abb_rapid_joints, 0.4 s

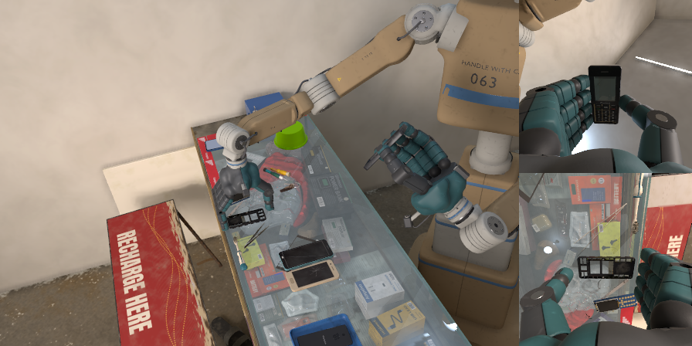R joints 35 50 51 -137 94 -151, 544 -619 40, 2 0 -100, 68 -73 2, 124, tips 0 -77 180, 43 74 183, 14 74 183, -14 74 183, -43 74 183. L joints 42 -10 62 119 -77 163, 554 -169 388, -12 -82 56, 95 6 30, 49, tips 0 38 180, 43 -37 183, 14 -37 183, -14 -37 183, -43 -37 183. Torso joints 543. Camera 1428 85 1037, -65 -46 -61, -50 86 -12
T_ROB_R: MoveAbsJ [34.5,49.5,51.2,-137.3,93.8,-151.5], vmax, fine, tool0;
T_ROB_R: g_MoveTo 124.4;
T_ROB_R: Set_thumb [0.0,-76.6,180.3];
T_ROB_R: Set_index [42.7,73.7,183.4];
T_ROB_R: Set_middle [14.2,73.7,183.4];
T_ROB_R: Set_ring [-14.2,73.7,183.4];
T_ROB_R: Set_little [-42.7,73.7,183.4];
T_ROB_L: MoveAbsJ [41.6,-10.0,61.6,119.1,-77.3,162.7], vmax, fine, tool0;
T_ROB_L: g_MoveTo 49.2;
T_ROB_L: Set_thumb [0.0,38.2,179.7];
T_ROB_L: Set_index [42.7,-36.9,183.3];
T_ROB_L: Set_middle [14.2,-36.9,183.3];
T_ROB_L: Set_ring [-14.2,-36.9,183.3];
T_ROB_L: Set_little [-42.7,-36.9,183.3];
Set_torso [543.2];

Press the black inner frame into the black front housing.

T_ROB_R: MoveAbsJ [35.1,48.7,49.3,-138.3,92.4,-152.2], vmax, fine, tool0;
T_ROB_R: g_MoveTo 125.1;
T_ROB_R: Set_thumb [0.0,-77.1,180.2];
T_ROB_R: Set_index [42.7,74.3,183.6];
T_ROB_R: Set_middle [14.2,74.3,183.6];
T_ROB_R: Set_ring [-14.2,74.3,183.6];
T_ROB_R: Set_little [-42.7,74.3,183.6];
T_ROB_L: MoveAbsJ [41.6,-10.0,61.6,119.0,-77.3,162.7], vmax, fine, tool0;
T_ROB_L: g_MoveTo 34.7;
T_ROB_L: Set_thumb [0.0,18.2,174.7];
T_ROB_L: Set_index [42.7,-27.2,181.4];
T_ROB_L: Set_middle [14.2,-27.2,181.4];
T_ROB_L: Set_ring [-14.2,-27.3,181.4];
T_ROB_L: Set_little [-42.7,-27.3,181.4];
